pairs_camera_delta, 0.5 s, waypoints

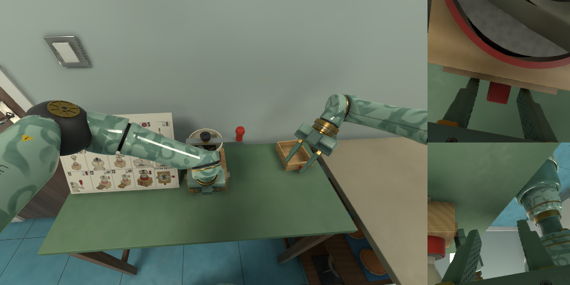R 265 69 559, -52 82 25, 62 56 -55, 44. L -23 163 619, -1 52 86, 100 -4 3, 46. Base. Camera 1440, 0 -68 -73

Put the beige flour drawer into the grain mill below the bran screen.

R: position x=+33 y=-1 z=+49 rotation rx=+3.6 ry=+33.1 rz=+21.4 | L: position x=-46 y=+9 z=-57 rotation rx=+0.3 ry=-0.2 rz=+0.1 grip=-1 | base forward=+0 left=+0 turn_left=+0.0
